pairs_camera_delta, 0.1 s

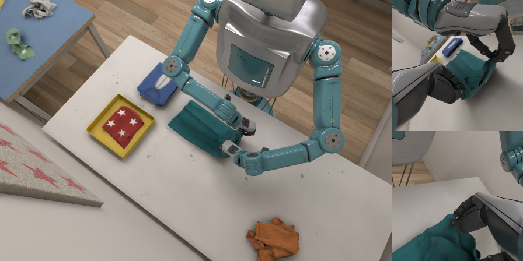R 215 3 1147, 0 35 94, 97 23 -8, 0, tips 17 42 123, 22 57 125, 4 56 125. L 145 96 1116, 3 30 95, 71 67 -23, 0, tips 17 -41 123, 21 -56 125, 4 -55 124. Base. Camera 1196, -5 -34 -94

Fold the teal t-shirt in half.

R: position x=-8 y=-20 z=-8 rotation rx=-0.6 ry=-0.4 rz=-3.1 thumb thumb_x=+0 thumb_y=+14 thumb_z=-6 index index_x=-1 index_y=-13 index_z=-5 middle middle_x=+0 middle_y=-6 middle_z=-2 | L: position x=-3 y=-17 z=-10 rotation rx=-0.8 ry=-0.2 rz=-3.0 thumb thumb_x=+0 thumb_y=-14 thumb_z=-6 index index_x=-1 index_y=+12 index_z=-5 middle middle_x=+0 middle_y=+3 middle_z=-1
